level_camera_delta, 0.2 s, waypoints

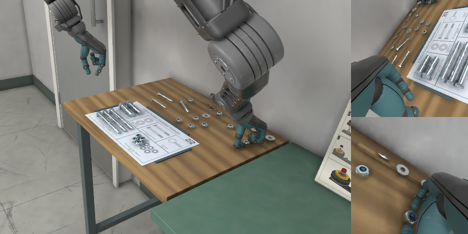R 253 572 927, 0 100 0, 85 0 53, 16, tips 17 25 106, 17 68 107, 7 43 74, -10 40 66. L -265 439 1163, -9 100 0, -99 -9 -6, 4, tips 15 -33 124, 16 -61 126, 6 -44 74, -10 -40 66. Base. Camera 568, 3 46 89, 100 -5 0

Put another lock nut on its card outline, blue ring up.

R500501499500500500493t500505500i500496501m500501499r500500500 L500500500t500500500i500501500m500500500r500499499 B500500500
